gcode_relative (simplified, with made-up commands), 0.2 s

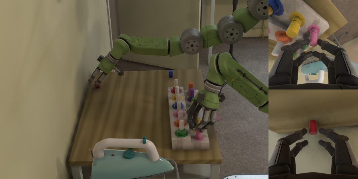R 830 -253 44, 62 -12 -78, 19 98 0, 29, tips 18 -22 147, 18 23 147, -18 22 146, -18 -22 146. L 387 207 90, 36 24 -90, -57 82 0, 15, tips 18 16 147, 18 -16 146, -18 -6 143, -18 6 143. Base. Camera 530 1343 946, 6 -85 -52, -100 -4 -5

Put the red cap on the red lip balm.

T1 G91 G1 X-0.1 Y0.3 Z-1.1 A0.0 B0.0 C0.0 S20.0
T1 M100 (thumb) 0.0 5.1 0.0
T1 M100 (index) 0.0 -5.8 0.0
T1 M100 (middle) 0.0 -4.9 0.0
T1 M100 (ring) 0.0 3.9 0.0
T2 G91 G1 X0.1 Y0.3 Z2.2 A0.3 B0.3 C0.0 S0.6
T2 M100 (thumb) -0.1 8.0 3.0
T2 M100 (index) -0.5 -11.4 4.5
T2 M100 (middle) 0.0 -4.4 1.9
T2 M100 (ring) 0.0 3.2 1.0
